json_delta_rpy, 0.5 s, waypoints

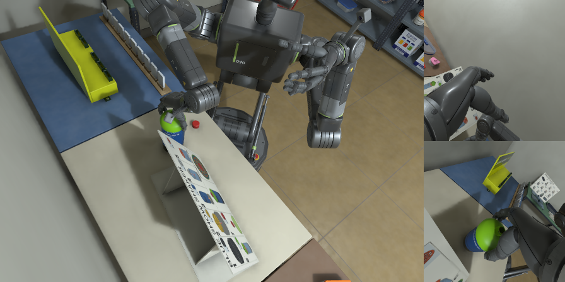R 459 -206 942, 1 -1 -100, -54 -84 0, 85, tips 9 -2 123, 26 98 125, 7 99 124, -10 42 56, -22 42 51. L 467 66 1297, 28 -96 9, -96 -28 -2, 96, tips 15 12 123, 21 -106 124, 4 -106 125, -13 -107 122, -28 -104 102. Base. Camera 1007 -27 1723, -54 -4 -84, -24 96 11

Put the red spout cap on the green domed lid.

{"right": {"position": {"x": -0.7, "y": 0.9, "z": 17.9}, "rotation": {"roll": 0.0, "pitch": 0.1, "yaw": 14.2}, "grip": 1.00, "thumb": {"thumb_x": 6.0, "thumb_y": -11.2, "thumb_z": -0.2}, "index": {"index_x": -1.0, "index_y": 7.9, "index_z": -1.0}, "middle": {"middle_x": 0.1, "middle_y": 8.1, "middle_z": 1.1}, "ring": {"ring_x": 0.0, "ring_y": -2.0, "ring_z": 6.0}, "little": {"little_x": 0.8, "little_y": -1.9, "little_z": 7.3}}, "left": {"position": {"x": 0.2, "y": 0.1, "z": -0.7}, "rotation": {"roll": 0.0, "pitch": -0.1, "yaw": 0.0}}}
